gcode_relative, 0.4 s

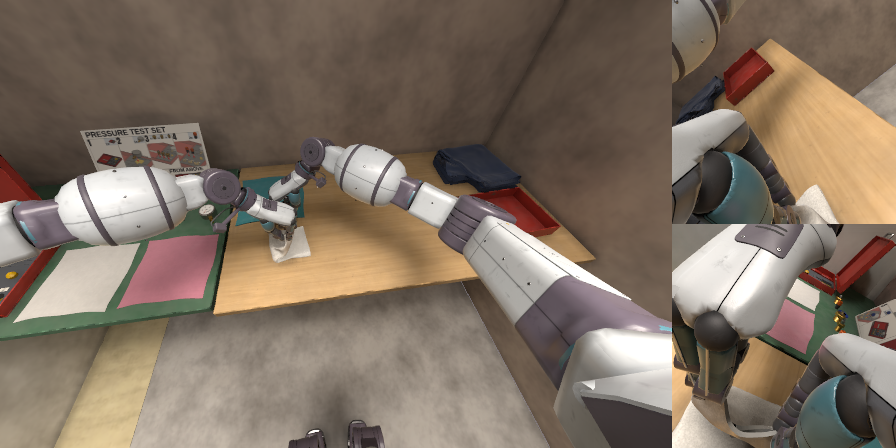R 701 95 105, -9 3 -100, 0 100 3, 0, tips 20 47 154, 25 65 155, 9 56 79. L 609 98 114, 9 -4 -99, 0 100 -4, 0, tips 22 -44 154, 25 -65 155, 9 -56 78. Base. Camera 155 -9 698, 64 -7 -77, -12 -99 0

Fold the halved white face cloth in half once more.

T1 G91 G1 X0.6 Y7.4 Z6.9
T2 G91 G1 X-0.5 Y6.9 Z5.2
